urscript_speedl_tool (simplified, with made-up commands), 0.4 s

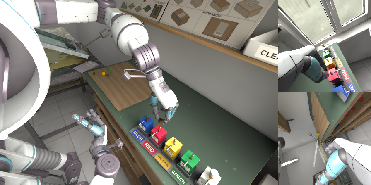R -228 489 433, -70 -50 51, 10 64 76, 119, tips 21 -14 152, 30 130 154, 6 130 154. L 101 449 389, 1 100 -1, -72 1 69, 2, tips 21 -42 153, 24 -72 155, 9 -56 79. Base. Camera 1395, 2 63 78, 100 -3 0

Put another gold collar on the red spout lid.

right: speedl(in_tool([0.000, 0.000, 0.000, 0.00, 0.00, 0.00]), a=5)
right: rq_move(0)
right: set_thumb([0.000, 0.000, 0.000])
right: set_index([0.000, 0.000, 0.000])
right: set_middle([0.000, 0.000, 0.000])
left: speedl(in_tool([0.004, -0.009, 0.026, 0.01, 0.00, 0.00]), a=5)
left: rq_move(255)
left: set_thumb([0.000, 0.000, 0.000])
left: set_index([0.000, 0.000, 0.000])
left: set_middle([0.000, 0.000, 0.000])
set_base([0.000, 0.000, 0.000])
